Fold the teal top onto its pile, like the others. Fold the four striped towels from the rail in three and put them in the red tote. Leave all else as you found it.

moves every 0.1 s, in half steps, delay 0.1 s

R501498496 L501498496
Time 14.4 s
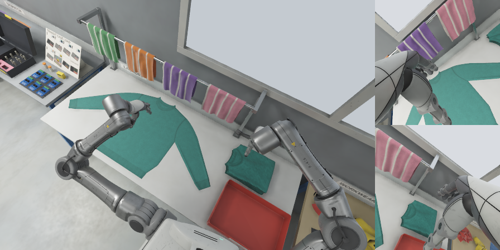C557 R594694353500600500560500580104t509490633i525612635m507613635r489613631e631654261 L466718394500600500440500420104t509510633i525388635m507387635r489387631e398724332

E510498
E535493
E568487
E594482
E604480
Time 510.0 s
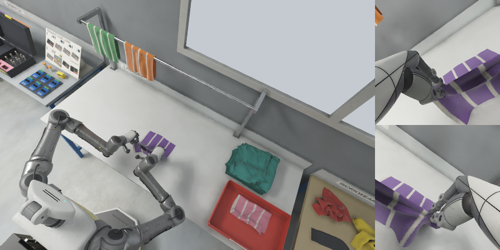C557 R487828396506597522550478584000t517541634i525552635m503551634r488550631e515817293 L446828420517597516450522416000t517459635i526448635m509446635r489449632e342764414

R502422499518498492500t506541477 L498422501516502488500t506455475e484476500
R499420498522500490500t506541477 L497420499520500486500t506455475e488474500
R501418497523500488500t506541477 L499418498521500485500t506455475e491474501
R501416497523498488500t506541477 L499416498521502485500t506455475e488474500
R501418497522498490500t506541477 L499418498520502486500t506455475
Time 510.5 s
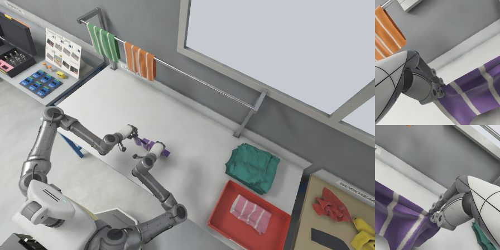C557 R488806397514590540547458578000t517541634i525552635m503551634r488550631e518812295 L447806421529591531454542422000t517459635i526448635m509446635r489449632e337757414

R500418496522500490500t506541477 L499420498520500486500t506455475
R499422494522500490500t506541477e514480515 L498422497521500488500t506455475e495480499
R496420493521500488500t506541477 L496420493521500488500t506455475e496474498
R495418491519498489500t506541477 L494418490519500489500t506455475e490472499
R492416486519498489500t506541477 L492416486519500489500t506455475e492472498
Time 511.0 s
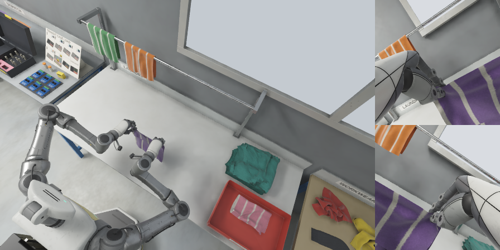C557 R487784397522579557541440568000t517541634i525552635m503551634r488550631e520806298 L447785421539579546459560431000t517459635i526448635m509446635r489449632e335751414

R492418482519500489500t506541477 L490418483519500489500t506455475e492474498
R492422482519500489500t506541477 L490422483519500489500t506455475e498480497
R492432482517500490500t506541477 L492432482517500490500t506455475e499482498
R494446485514500492500t506541477 L492446486514500492500t506455475e496482498
R494460490510500494500t506541477 L494460490510500494500t506455475
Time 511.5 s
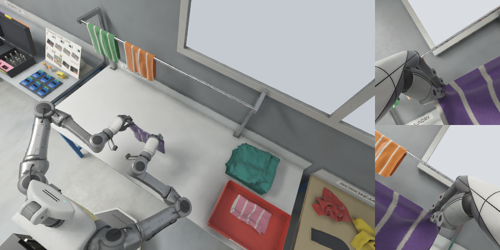C557 R486764394529567569534426558000t517541634i525552635m503550634r488550631e522798302 L445764418547567558466574442000t517459635i526448635m509446635r489449632e333744413

R496478493t506541477 L497478495t506455475
Rt506541477 Lt506455475
R501498497t506541477 Lt506455475
Rt506541477 Lt506455475
Rt506541477 L498498497t506455475
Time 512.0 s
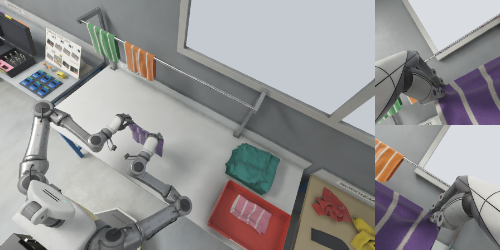C557 R485760393530564571533423555000t517541634i525552635m503550634r488550631e523796303 L444760417548564560467577445000t517459635i526448635m509446635r489449632e333742413

Rt506541477 Lt506455475
Rt506541477 Lt506455475
Rt506541477 Lt506455475
Rt506541477 Lt506455475
Rt506541477 Lt506455475
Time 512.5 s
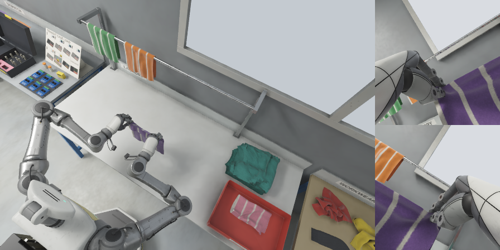C557 R485760393530564571533423555000t517541634i525552635m503550634r488550631e523796303 L444760417548564560467577445000t517459635i526448635m509446635r489449632e333742413

Rt506541477 Lt506455475
Rt506541477 Lt506455475
Rt506541477 Lt506455475
Rt506541477 Lt506455475
Rt506541477 Lt506455475
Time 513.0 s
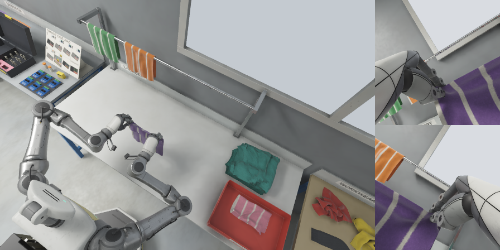C557 R485760393530564571533423555000t517541634i525552635m503550634r488550631e523796303 L444760417548564560467577445000t517459635i526448635m509446635r489449632e333742413

Rt506541477 Lt506455475
Rt506541477 Lt506455475
Rt506541477 Lt506455475
Rt506541477 Lt506455475
Rt506541477 Lt506455475
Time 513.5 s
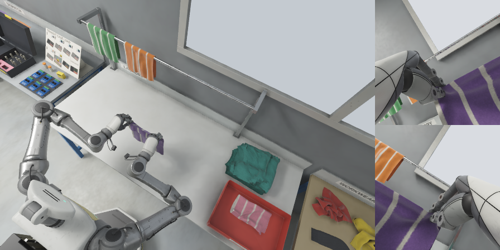C557 R485760393530564571533423555000t517541634i525552635m503550634r488550631e523796303 L444760417548564560467577445000t517459635i526448635m509446635r489449632e333742413

Rt506541477 Lt506455475
Rt506541477 Lt506455475
Rt506541477 Lt506455475
Rt506541477 Lt506455475
Rt506541477 Lt506455475
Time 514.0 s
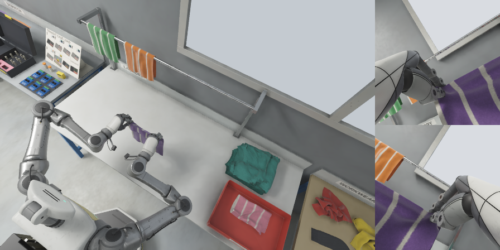C557 R485760393530564571533423555000t517541634i525552635m503550634r488550631e523796303 L444760417548564560467577445000t517459635i526448635m509446635r489449632e333742413

Rt506541477 Lt506455475
Rt506541477 Lt506455475
Rt506541477 Lt506455475
Rt506541477 Lt506455475
Rt506541477 Lt506455475 B500498500
Rt506541477 Lt506455475 B500494500
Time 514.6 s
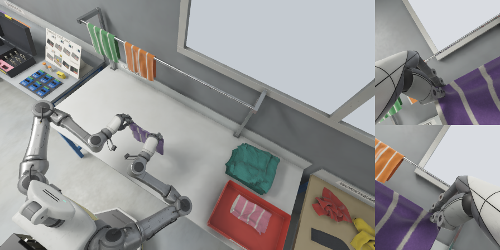C557 R485760393530564571533423555000t517541634i525552635m503550634r488550631e523796303 L444760417548564560467577445000t517459635i526448635m509446635r489449632e333742413

Rt506541477 Lt506455475 B500488500
Rt506541477 Lt506455475 B499483500
Rt506541477 Lt506455475 B499477500
Rt506541477 Lt506455475 B499471500
Rt506541477 Lt506455475 B499465500
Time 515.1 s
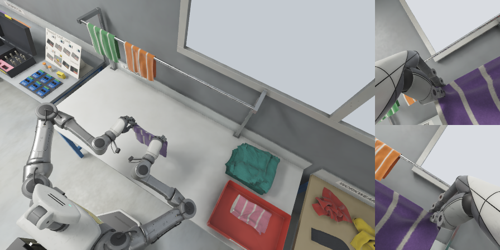C557 R492760388531564571533423555000t517541634i525552635m503550634r488550631e529796299 L451760413548564560467577444000t517459635i526448635m509446635r489449632e339742409

Rt506541477 Lt506455475 B499461500
Rt506541477 Lt506455475 B499456500
Rt506541477 Lt506455475 B499451500
Rt506541477 Lt506455475 B499447499
Rt506541477 Lt506455475 B499443499
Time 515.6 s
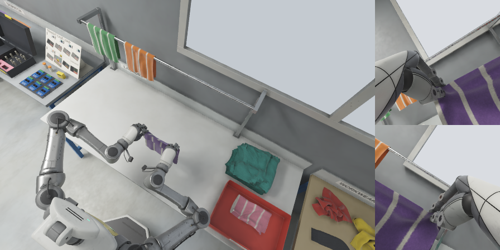C557 R512760376531564571533423555000t517541634i525552635m503550634r488550631e547796287 L471760400548564560467577444000t517459635i526448635m509446635r489449632e357742397

Rt506541477 Lt506455475 B498440500
Rt506541477 Lt506455475 B498436500
Rt506541477 Lt506455475 B498433500
Rt506541477 Lt506455475 B498430500
Rt506541477 Lt506455475 B498428500
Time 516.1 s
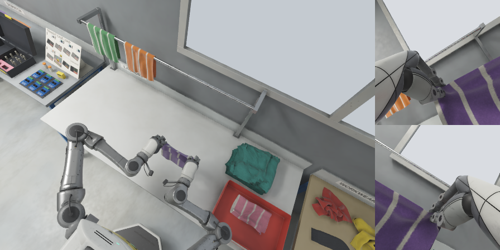C557 R540760358531564571533423555000t517541634i525552635m503550634r488550631e575796270 L499760382548564560467577445000t517459635i526448635m509446635r489449632e385742380

Rt506541477 Lt506455475 B498427499
Rt506541477 Lt506455475 B498426499
Rt506541477 Lt506455475 B498424500
Rt506541477 Lt506455475 B498424500
Rt506541477 Lt506455475 B498424500
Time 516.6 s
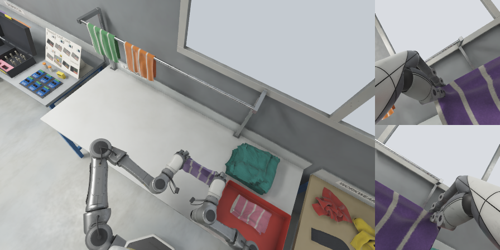C557 R574760336531564570533423555000t517541634i525552635m503550634r488550631e608796248 L533760361548564560467576445000t517459635i526448635m509446635r489449632e418742358

Rt506541477 Lt506455475 B498425499
Rt506541477 Lt506455475 B498425499
Rt506541477 Lt506455475 B498427500
Rt506541477 Lt506455475 B499429500
Rt506541477 Lt506455475 B499431500
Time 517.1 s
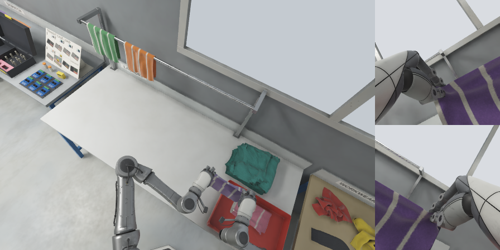C557 R608760315531564571533423555000t517541634i525552635m503550634r488550631e641796227 L567760339548564560467577445000t517459635i526448635m509446635r489449632e452742337

Rt506541477 Lt506455475 B498433500
Rt506541477 Lt506455475 B498436500
Rt506541477 Lt506455475 B498440499
Rt506541477 Lt506455475 B499444499
Rt506541477 Lt506455475 B499447500
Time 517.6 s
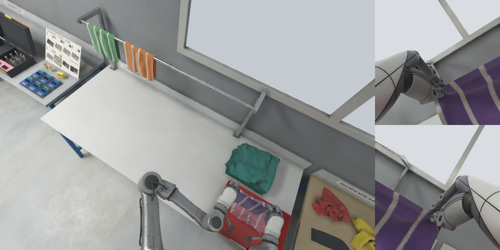C557 R637760296531564571533423555000t517541634i525552635m503550634r488550631e671796208 L596760320548564560467577445000t517459635i526448635m509446635r489449632e482742318

Rt506541477 Lt506455475 B499451500
Rt506541477 Lt506455475 B499457500
Rt506541477 Lt506455475 B499461500
Rt506541477 Lt506455475 B499467500
Rt506541477 Lt506455475 B499472500
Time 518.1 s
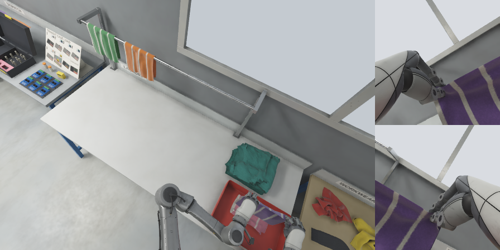C557 R657760283531564571533423555000t517541634i525552635m503550634r488550631e692796194 L616760308548564560467577445000t517459635i526448635m509446635r489449632e503742305

Rt506541477 Lt506455475 B499478500
Rt506541477 Lt506455475 B499483500
Rt506541477 Lt506455475 B500489500
Rt506541477 Lt506455475 B500494500
Rt506541477 Lt506455475
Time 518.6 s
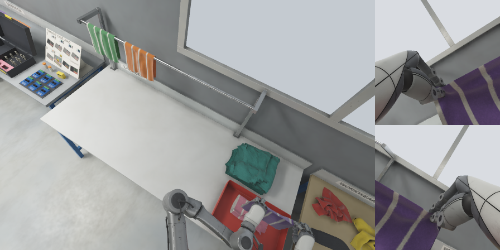C557 R665760278531564571533423555000t517541634i525552635m503550634r488550631e701796188 L624760302548564560467577445000t517459635i526448635m509446635r489449632e512742299

Rt506541477 Lt506455475
Rt506541477 Lt506455475
Rt506541477 Lt506455475
Rt506541477 Lt506455475
Rt506541477 Lt506455475
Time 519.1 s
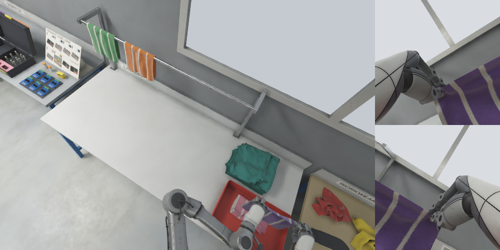C557 R664760278531564570533423555000t517541634i525552635m503550634r488550631e701796188 L624760302548564560467577445000t517459635i526448635m509446635r489449632e512742298

Rt506541477 Lt506455475
Rt506541477 Lt506455475
Rt506541477 Lt506455475
Rt506541477 Lt506455475
Rt506541477 Lt506455475
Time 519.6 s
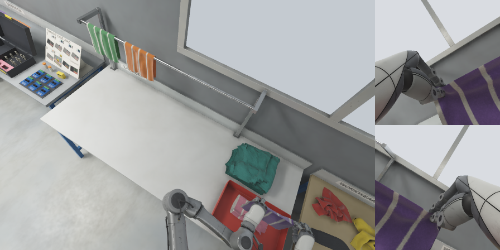C557 R664760278531564570533423555000t517541634i525552635m503550634r488550631e701796188 L624760302548564560467577445000t517459635i526448635m509446635r489449632e512742298

R498500497t506541477 L498500497t506455475
R492512491498500501500t506541477 L492512491498500501500t506455475
R485526483497500502500t506541477 L485526483497500502500t506455475
R479536477495500503500t506541477 L478536478495500503500t506455475
R476540475495500503500t506541477 L475542473495500503500t506455475
R473544474493498504500t506541477e489528490 L475544473495500503500t506455475e494522501
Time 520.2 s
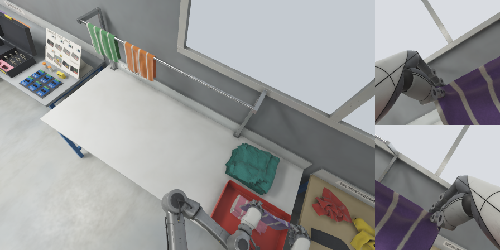C557 R661767275530566569534425557000t517541634i525552635m503550634r488550631e700800187 L620767299547566558466574443000t517459635i526448635m509446635r489449632e511745299

R474546476493498504500t506541477e490528487 L476546472493500504500t506455475e494534501
R479542477495500503500t506541477e491524489 L482542474494500506500t506455475e494610501
R484536481495500503500t506541477 L487536478496500505500t506455475e497694490
R485534486493500504500t506541477 L484534489495500503500t506455475e502712468
R487534489493500504500t506541477 L483534494494498501500t506455475e499658463
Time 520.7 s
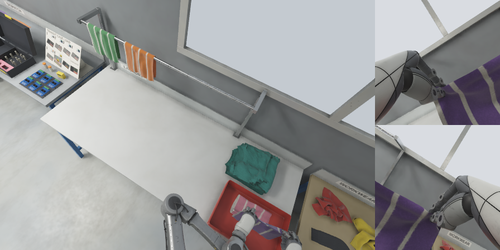C557 R655778269527571565536430561000t517541634i525552635m503550634r488550631e697807184 L615778293545571554463570439000t517459635i526448635m509446635r489449632e510769298

R491534493491500505500t506541477 L491536496495498503500t506455475e501594471
R505530509491500505500t506541477 L505532509493498504500t506455475e500544484
R517528525490500506500t506541477 L517528525491500505500t506455475e497512495
R527526542490500506500t506541477 L527526542490500506500t506455475e498498501
R531524551490498506500t506541477 L532524553490500506500t506455475e502492503
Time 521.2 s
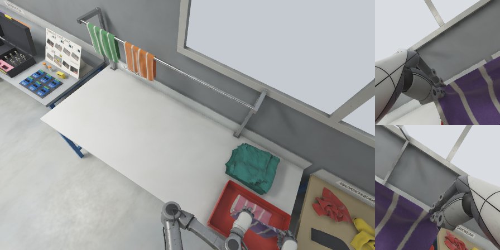C557 R656787272523577559540437567000t517541634i525552635m503551634r488550631e696810183 L615787296541577549460563433000t517459635i526448635m509446635r489449632e510791293

R534524557488498507500t506541477 L532524558490500506500t506455475e505490504
R535526558487500510500t506541477 L532526558488500507500t506455475e510490506
R536528560487500510500t506541477 L536528560485500506500t506455475e513492506
R538530559488500507500t506541477 L537530562485500506500t506455475e522492506
R538534559490500506500t506541477 L536532560488500507500t506455475e522494506
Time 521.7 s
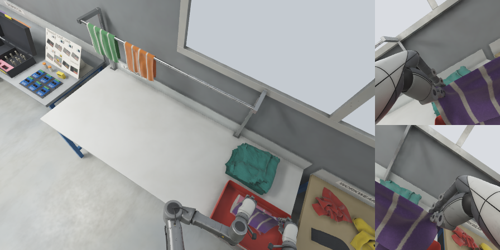C557 R665796288517585549544449574000t517541634i526552635m503551634r488550631e697808185 L625796312535585539457551426000t517459635i526448635m509446635r489449632e512789294

R535538558491500508500t506541477 L535536558490500506500t506455475e524498504
R534538557491500508500t506541477 L534540557489500504500t506455475e524502502
R532538553490500506500t506541477 L531540551489500504500t506455475
R528538544491500505500t506541477 L524538544491500505500t506455475
R522538533491500505500t506541477 L521536534491502505500t506455475
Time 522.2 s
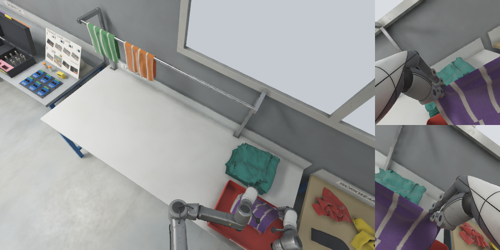C557 R674807303512591539547460579000t517541634i526552635m503551634r488550631e695805189 L634807327529591529454540421000t517459635i526448635m509446635r489449632e518789295

R516534523491500505500t506541477 L514534524491500505500t506455475
R509532515491500505500t506541477 L509534515491500505500t506455475
R507532512492500507500t506541477 L507532512490500503500t506455475
R506530510494500506500t506541477 L506530510490500503500t506455475
R506526506495500503500t506541477 L504524507493500504500t506455475
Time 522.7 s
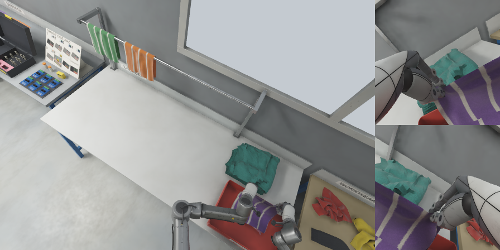C557 R677817308506595532549470582000t517541634i526552635m503551634r488550631e693805192 L637817332525595521452531418000t517459635i526448635m509446635r489449632e523790294

R504518502495500503500t506541477 L502516503t506455475e510498501
Rt506541477 L500506500498500501500t506455475
R499498498t506541477 Lt506455475
Rt506541477 Lt506455475
Rt506541477 Lt506455475
Rt506541477 Lt506455475
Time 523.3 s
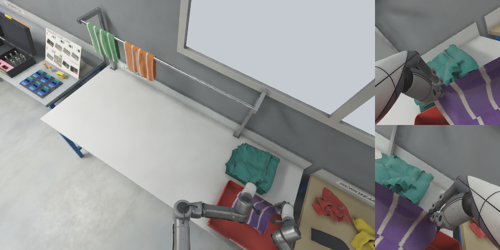C557 R678821309505596529549473583000t517541634i526552635m503551634r488550631e692806193 L637821333523596518451528417000t517459635i526448635m509446635r489449632e524790294

Rt506541477 Lt506455475
R501500497t506541477 L500500496t506455475
R497510495t506541477 L499508494t506455475
R495518491t506541477 L497518490498500501500t506455475
R493524488497498499500t506541477 L494524490t506455475
R494526485t506541477e502508492 L492526486498500501500t506455475
R491526482498500501500t506541477e501510490 L490528483497500502500t506455475
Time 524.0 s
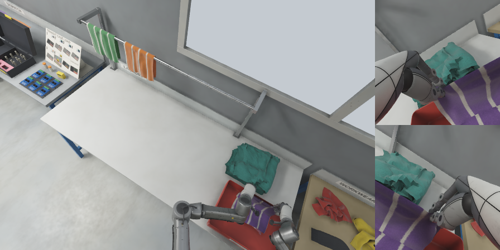C557 R677825308505596528548474583000t517541634i526552635m503551634r488550631e691808192 L636825332523596517451527417000t517459635i526448635m509446635r489449632e524792294

R490526480497500502500t506541477 L490526480t506455475
R488526477497500502500t506541477 L487524478497500502500t506455475
R486528473497500502500t506541477 L484526473497500502500t506455475
R483526471497500502500t506540477 L483526471497500502500t506455475
R483526471497500502500t506540477 L484528470497500502500t506455475
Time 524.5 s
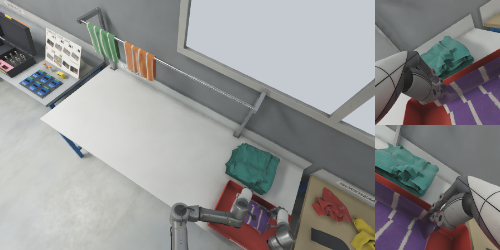C557 R674833302503597525549476584000t517541634i526553635m503551634r488550631e691812188 L633832326521597515451523416000t517459635i526448635m509446635r489449632e521797292

R484526470497500502500t505540477 L484526470497500502500t506455475e490510494
R484524470497500502500t505540477 L483526471t506455475
R483526468t505540477 L482524469498500504500t506455475
R482526469498500501500t505540477 L482524469t506455475
R482526466497500502500t505540477 L481524465498500501500t506455475
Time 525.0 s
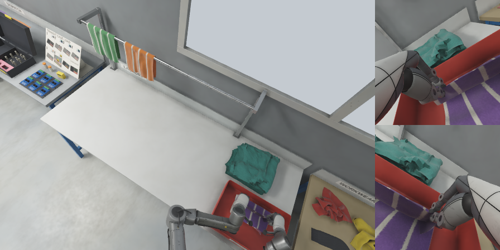C557 R669840294502597523549479584000t517542634i526553635m503551634r488550631e690817182 L628840318519597512450520416000t517459635i526448635m509446636r489449632e517801290

R479524466t505540477e499514479 L481526465498500501500t506455475
R478524464t505540477 L479526466497500502500t506455475
R481522465498500501500t505540477 L480524467t506455475
R483522468t505540477 L482522466t506455475
R484520473498500501500t505540477 L484518473t506455475
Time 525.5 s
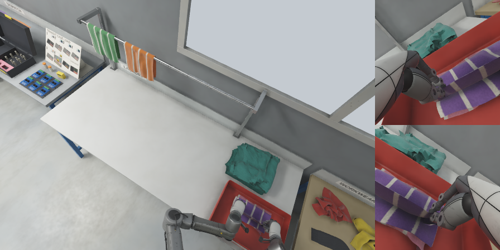C557 R664847286501598521550481585000t517542634i526553635m503551634r488550631e689822176 L623847310518598511450518415000t517459635i526448635m509446636r489449632e513806286

R487516478t505540477 L487516478498500501500t506455475e491506496
R490510483498500501500t505540477 L490510483t506455475
Rt505540477 Lt506455475
Rt505540477 Lt506455475
Rt505540477 Lt506455475
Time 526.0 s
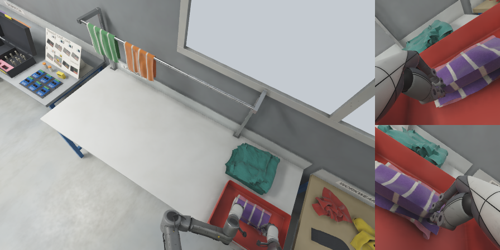C557 R661850282500598520550482585000t517542634i526553635m503551634r488550631e688825172 L621850305518598510450518415000t517459635i526448635m509446636r489449632e510808285

Rt505540477 Lt506455475
Rt505540477 Lt506455475
Rt505539479i492477487m503491494 Lt506457477i492523488m496514493
R499498494t503528488i495486493m503496497r500505501 L497498495t504469486i495514493m497508495r500497500
R498498492t501512497i498498498m503502500r500508501 L496498493t502485496i498503498m498503498r500496500
R495498491t500498500i498508500m502509501r500512500 L496498493t500499499i500492500m498495499r500491500
R495498491t500500501i496505501m502505501r500505500 L496500493t500497500i499496500m498498500r500496500
R495498491t499495501i497506500m502508501r500505500 L497500490t500501500i498494500m498496500r500495500
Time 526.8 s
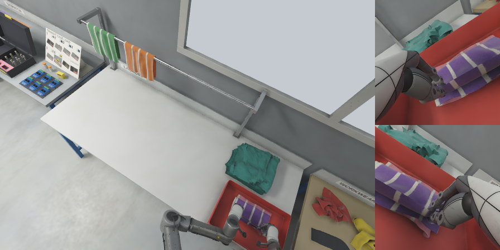C557 R661850281500598520550482585000t517544634i527557636m505556635r488557632e688826172 L620850305518598510450518415000t517458635i526444635m508443635r489444631e510808284

R495498491t499497501i499503500m501504500r500502500 L496498489t500501500i498497500
R495498491t499495500i500506500m500506500r500505500 L496498489t499505499i499495500m500495500r500495500
R494500490t500499500i501501500m499500500r500501500 L494498490t500502500i500499500m501499500r500499500
R496500489t500497500i500503500m500503500r500503500 L494498490t499504500i501497500m501497500r500496500
R495498487t500499500i500501500m500501500r500501500 L494498490r500498500
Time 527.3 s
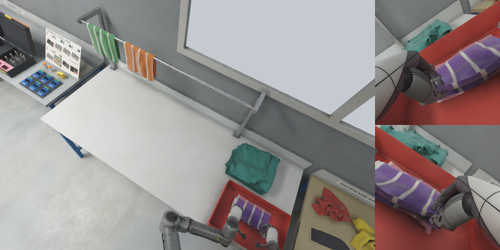C557 R660850279500598520550482585010t516538635i525564636m506564636r488564631e688827170 L619850303518598510450518415006t517460634i524438635m506438635r489438631e509809284

R492498486t499495500i500504500m500504500r500505500e504496495 L492498486498502501500t499505500i500495500m500494500r500494500
R491498485t500499500i500501500m500501500r500501500 L491498485t500502500i500499500m500499500r500499500
R490496480t499496500i500503500m500503500r500504500 L490496480t499504500i500497500m500496500r500496500
R489496478499500503500t500499500i500501500m500501500r500501500 L489496478t500502500m500499500r500499500
R488496479t499496500i500504500m500504500r500504500 L488496477t499505500i500495500m500495500r500495500
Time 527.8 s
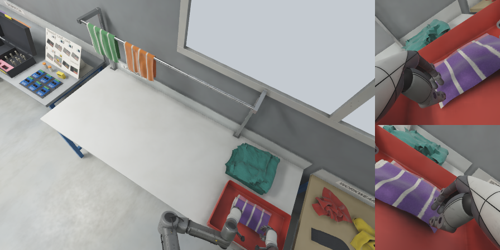C557 R658850275500598520550482585016t516535635i525566636m506567635r488567631e688827168 L617850299517598509449517415014t516465634i525434635m507434635r489434631e507809283

R488494479498500501500t500500499i500501500m500501500r500501500 L487496478498500501500t500501500i500499500m500499500r500499500
R488494479t499496500i500504500m500504500r500503500 L488494479t499504500i500496500m500496500r500496500
R490494480t500499500i500501500m500501500r500501500 L490494483t500501500i500499500m500499500r500499500
R491494482t499496500i500504500m500504500r500504500 L491494485t499505500i500495500m500495500r500495500e497496502
R494490485t500499500i500501500m500501500r500501500 L492490486t500501500i500499500m500499500r500499500e499492505
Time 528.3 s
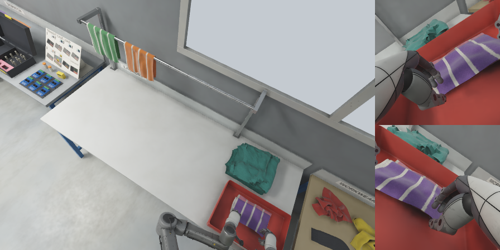C557 R655849270499598520550484585024t515531635i525571636m506571635r488571631e688828166 L614849294517598508449516415024t515470635i525429635m507429635r488429631e504810282

R494478490t499496500i500504500m500504500r500504500 L494476490t499504500i500496500m500496500r500496500
R498464492502500499500t500499500i500501500m500501500r500501500 L493462492502500499500t500501500i500499500m500499500r500499500
R501444490505500497500t499496500i500504500m500504500r500504500e515482510 L492444495504500495500t499504500i500496500m500496500r500496500
R503432486508500498500t500499500i500501500m500501500r500501500 L491434496504500495500t500501500i500499500m500499500r500499500
R503426486508500498500t499496500i500504500m500503500r500504500 L489428497505500497500t500503500i500497500m500497500r500497500
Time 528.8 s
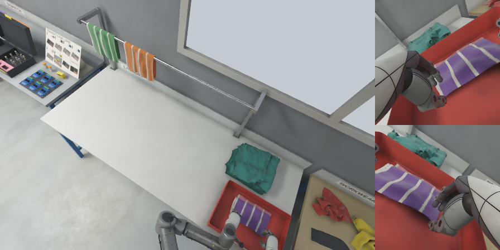C557 R654841267500598521550482585030t515528634i525574636m506574636r488575631e689827166 L612841292519598510450518416031t515473635i525426635m507425635r488425631e503807283

R506430490505500497500t500499500i500501500m500501500r500501500 L489430497507500496500t500501500i500499500m500499500r500499500e496468516
R503440493505498497500t499497500i500503500m500503500r500503500 L492440498504500495500t500503500i500497500m500497500r500497500
R501456495 L493456500502500496500
R501476495502500499500 L496476498
hold
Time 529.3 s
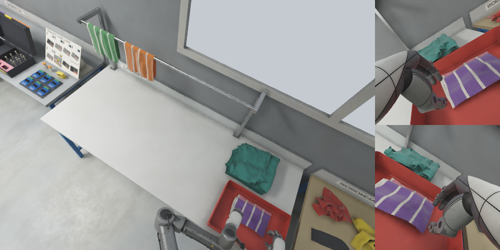C557 R655825265502596527549476584038t514524635i525578636m506578636r488579632e692822169 L610825292523596514450523416038t514476634i525422635m507422635r488421632e501801287

R499500498
hold
hold
R503486501510500497500i500499500m500499500r501499500 L504484502509500495500
R509470504516500492500i500500499m500500499r501500500e510492494 L509470507517500490500t500501500i500499500m500499500r500499500
R513460506522500487500t500497500i500503500m500503500r500503500e514490492 L510460508522500487500t500503500i500497500m500497500r500497500
